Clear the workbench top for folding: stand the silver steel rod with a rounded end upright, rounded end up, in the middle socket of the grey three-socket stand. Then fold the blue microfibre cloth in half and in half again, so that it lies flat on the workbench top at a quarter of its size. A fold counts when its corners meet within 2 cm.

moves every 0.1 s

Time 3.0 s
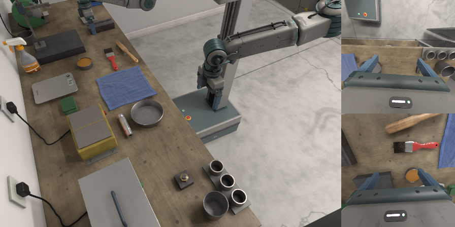C552 R388684553500600500542500409110e466658589 L537669405500600500542500409110e624590417

R501499502 L503498502
L499499502500501502500e503508502
L493501503499504505493e506520503
L482503504497509511500e507537505
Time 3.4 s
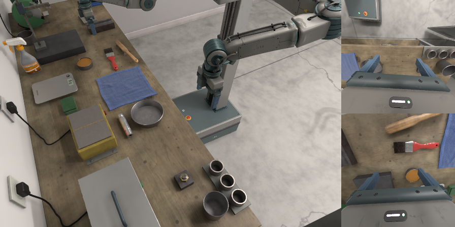C552 R388684553500600500542500409110e466658589 L536670405498600500540501408103e624592417

L470506504495516516494e509557509
L458509504491522520500
R501499501 L449511505487527520500
L441513505483529519492
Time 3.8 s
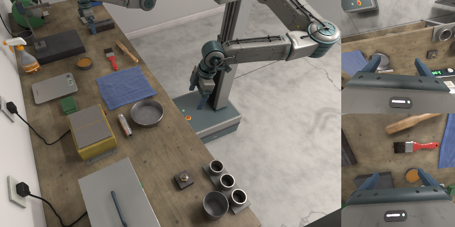C552 R388684553500600500542500409110e466658589 L526673406480598496522500402097e626612420

L435515506480529516500
L429516506477529513492
L425517507475527510500
L424518507474525505493
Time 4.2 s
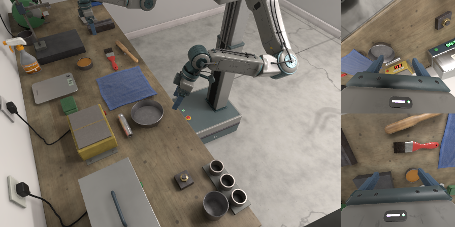C552 R388684553500600500542500409110e466658589 L502679407460590483489476403074e613649432

L424519507475522500500
L426520508476520493492
L427520508478519487500
L429521509480519481492
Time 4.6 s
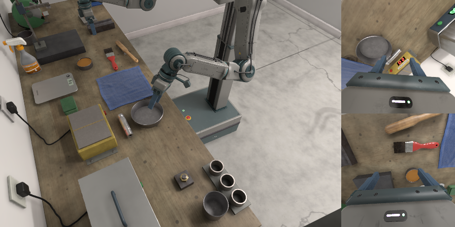C552 R388684553500600500542500409110e466658589 L482684409459587471470457415066e583673451

L432521509483520475500
L437521509486520470494
L443519509489520467500
L450516509493520465496
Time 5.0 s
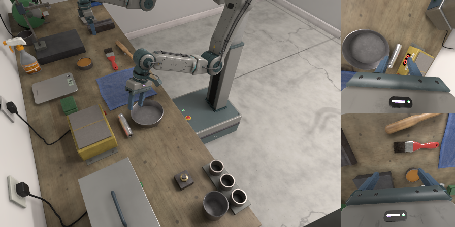C552 R388684553500600500542500409110e466658589 L460692411480591463438459433048e551676468

L457514508496519463500
L464514507499518463496
L470517506501517463500
L478524505502514469500
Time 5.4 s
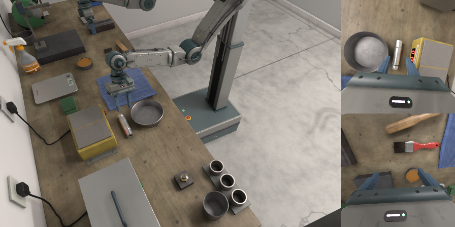C552 R388684553500600500542500409110e466658589 L448697413509592463415487448044e526664474

L487535504502509479500
L495538503501505489500
L500534502
L502523501
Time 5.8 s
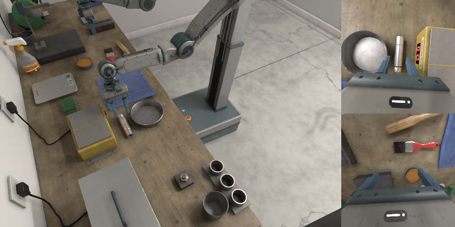C552 R388684553500600500542500409110e466658589 L445708414520591463412500453044e517656475

hold
hold
L501501501500500500500
hold
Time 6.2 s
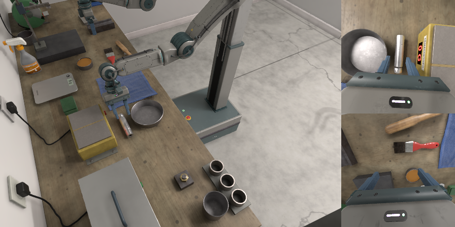C552 R388684553500600500542500409110e466658589 L445711414519591463411500454044e517656475

hold
hold
L502504498
L502511496
L503521493500499500500
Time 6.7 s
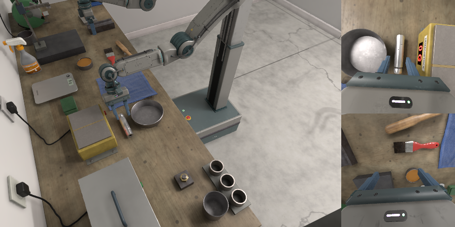C552 R388684553500600500542500409110e466658589 L445712414520591463411500454044e516656475

L503527492
L503528493
L502526496
L502519499
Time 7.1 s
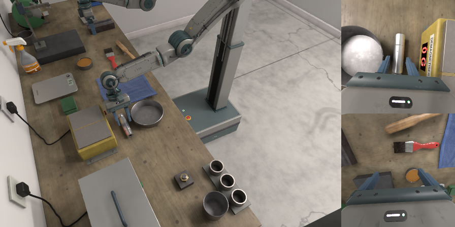C552 R388684553500600500542500409110e466658589 L446720411520591463412500453044e514652473

L502512501
L502506502
hold
hold
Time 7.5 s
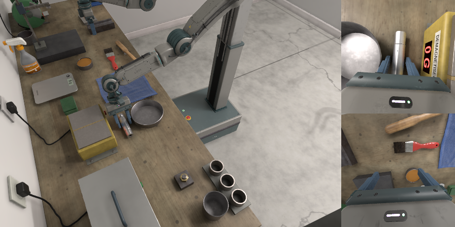C552 R388684553500600500542500409110e466658589 L446725411520591463412500453044e513650472

L502498501500500500460
L502498501500500500460
L502498501500500500460
hold
hold
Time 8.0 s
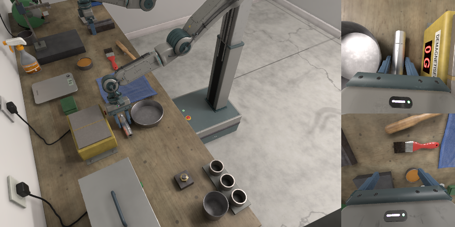C552 R388684553500600500542500409110e466658589 L446725411520591463412500453032e513650472

L502497501500500500469
hold
hold
hold
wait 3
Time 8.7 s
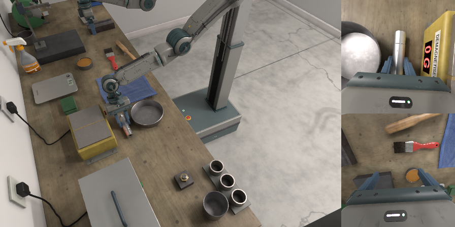C552 R388684553500600500542500409110e466658589 L445725411520591463412500453031e512649472

L503491501
L502483501
L502467501
L502452501499499501500
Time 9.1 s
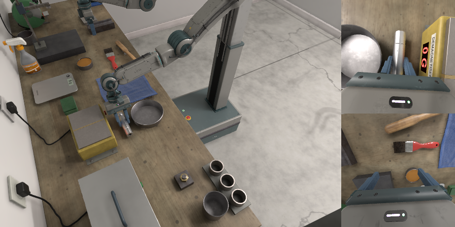C552 R388684553500600500542500409110e466658589 L445720411520591463412501453031e514652472

L506440500499498503500
L512437496498495505500
L523442488497489511500
L534453480496483516500
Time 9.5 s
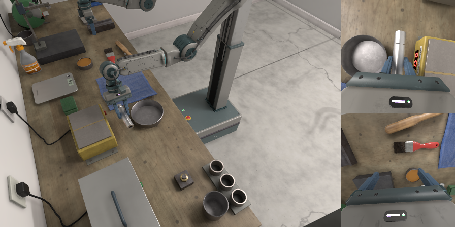C552 R388684553500600500542500409110e466658589 L449703409516592463415494447031e520658472

L545466471495478522500
L552476467494475526500
L556481464493473528500
L557484464493472528500
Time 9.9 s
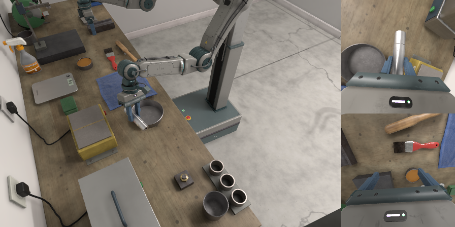C552 R388684553500600500542500409110e466658589 L464697398501592461437470428031e537668465

L557484464493472528500
L556484464493472528500
L556484464493472528500
L557484463493472529500
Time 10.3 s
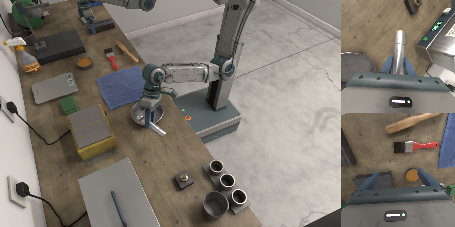C552 R388684553500600500542500409110e466658589 L481693386487587453473451417031e561672455

L557484463494472529500
L558483463494472529500
L558483464494472529500
L558483464493472528500
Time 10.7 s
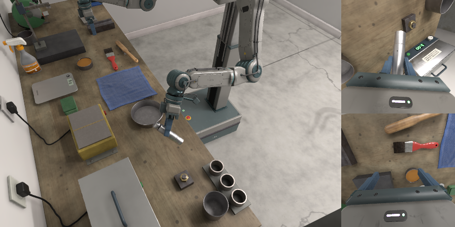C552 R388684553500600500542500409110e466658589 L498690374477579442514444418031e588668445

L558483464493472528500
L558482464493472529500
L558482464493472529500
L559482464494472529500
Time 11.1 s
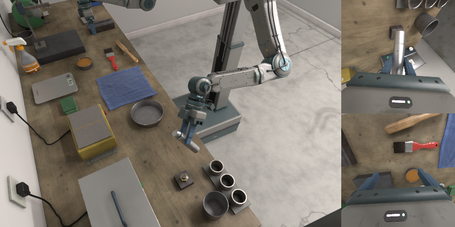C552 R388684553500600500542500409110e466658589 L516686362474567430554450432031e611655437

L560483464494472528500
L560483464494472528500
L560483464493472529500
L560483464493472529500
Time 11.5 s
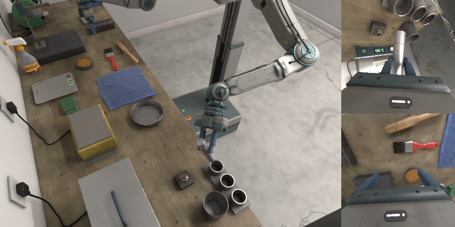C552 R388684553500600500542500409110e466658589 L531682351478556420580464452031e627637430

L560484465493472529500
L558487466494473528500
L552497471494477524500
L543509477495481520500
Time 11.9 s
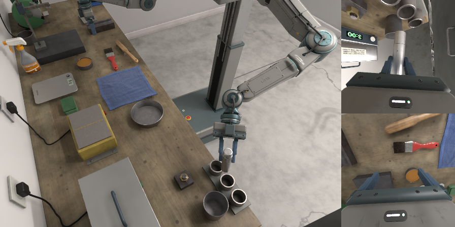C552 R388684553500600500542500409110e466658589 L550680338488545412598491482031e632622426

L529522486497487513500
L517530494
L507529500
L502523503
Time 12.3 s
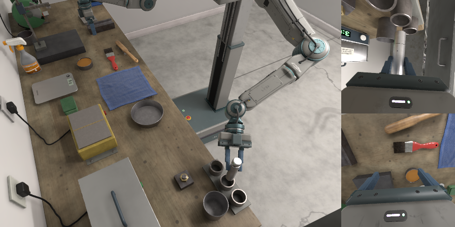C552 R388684553500600500542500409110e466658589 L556689335492543410600499490031e633631430

hold
L500504504
hold
hold
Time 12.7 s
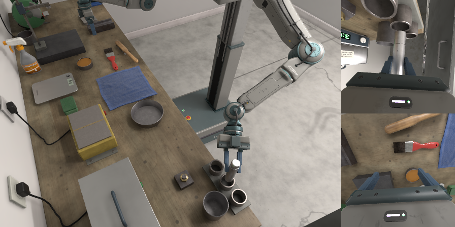C552 R388684553500600500542500409110e466658589 L556692335492543410600499491031e632636432

L501496502499500501500
L501496502
hold
hold
L500500503
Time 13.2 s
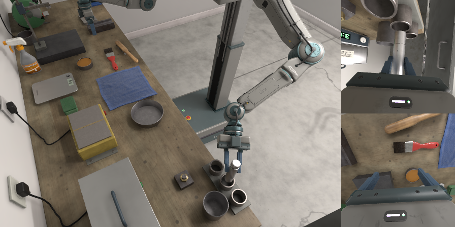C552 R388684553500600500542500409110e466658589 L556692335492542410600500491031e632637432

L499505504
L499514504
L500520503
L500523503
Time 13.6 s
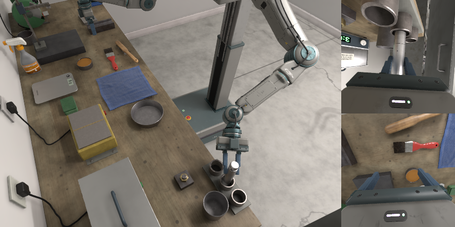C552 R388684553500600500542500409110e466658589 L556697335492542410600500491031e630642435

L501522503
L500519503
L500515503
L501510503
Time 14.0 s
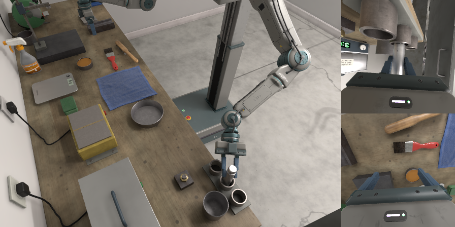C552 R388684553500600500542500409110e466658589 L555704335492542410600500491031e627649438

L501506503
hold
hold
hold
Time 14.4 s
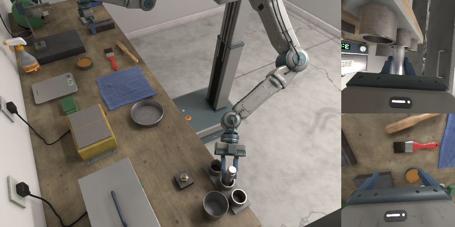C552 R388684553500600500542500409110e466658589 L555706335491542410600500491031e627651439

L501499502500500500527
L501500502
hold
hold
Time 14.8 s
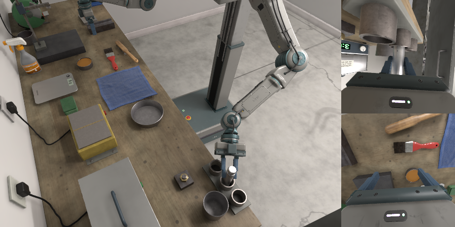C552 R388684553500600500542500409110e466658589 L555706335491542410600500491031e626651439

hold
L501498502
L501495506
L501491512
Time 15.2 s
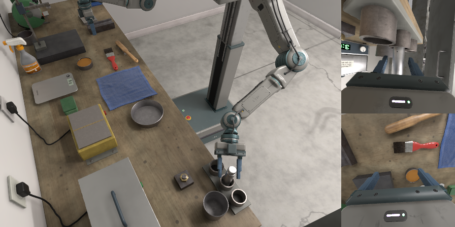C552 R388684553500600500542500409110e466658589 L556706336491542410600500491058e627651439

L502484523
L503476534
L504464541
L502455546
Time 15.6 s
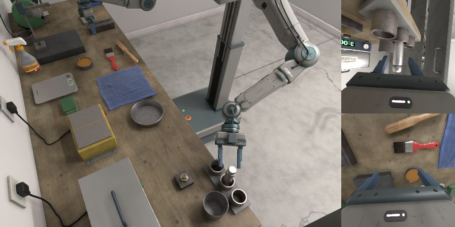C552 R388684553500600500542500409110e466658589 L556701344491542410600500491058e633644438

L494453550501502499500
L481458554503504498497
L466472555505506497500
L453486554506508496500
